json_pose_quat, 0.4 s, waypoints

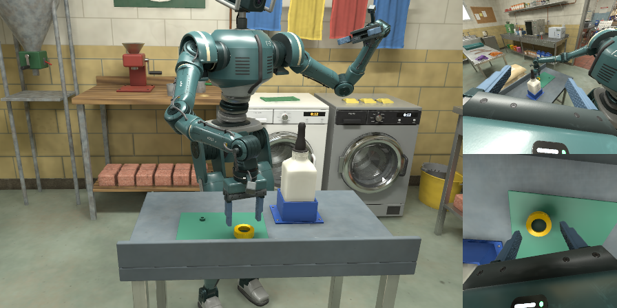R 554 -338 60, -1 0 -100, -21 -98 0, 78. L 360 272 540, 22 -96 -14, -94 -17 -29, 110. Base. Camera 1321 -881 567, -79 52 -32, 54 84 1
{"right": {"position": [0.554, -0.338, 0.060], "rotation": [0.000, 0.995, -0.103, -0.006], "gripper": 0.078}, "left": {"position": [0.360, 0.272, 0.540], "rotation": [0.329, 0.516, -0.552, 0.566], "gripper": 0.110}, "base": [0.000, 0.000, 0.000]}

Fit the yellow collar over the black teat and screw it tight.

{"right": {"position": [0.554, -0.335, 0.030], "rotation": [0.005, 0.994, -0.105, -0.001]}}
